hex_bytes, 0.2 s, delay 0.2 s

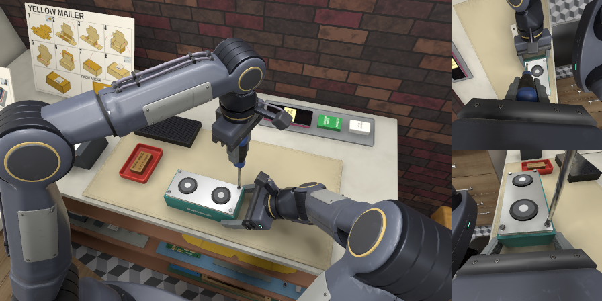R -11 716 373, -77 58 27, 33 0 94, 90. L 7 522 403, 0 100 0, -60 0 -80, 29. Base. Camera 1542, -3 79 61, 100 4 0

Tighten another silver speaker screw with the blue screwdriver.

800800800800800800464807800801808802D4EFFF800800800
